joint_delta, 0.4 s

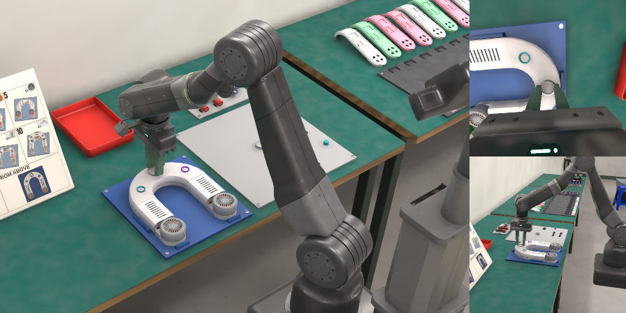R joints -16 40 82 0 58 -74, 577 86 52, 0 1 -100, 100 1 0, 24. Torso joints 355. Base. Camera -643 893 1259, 59 -51 -62, -62 -78 6

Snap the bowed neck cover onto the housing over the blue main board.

R500513506500482500500 B500500500
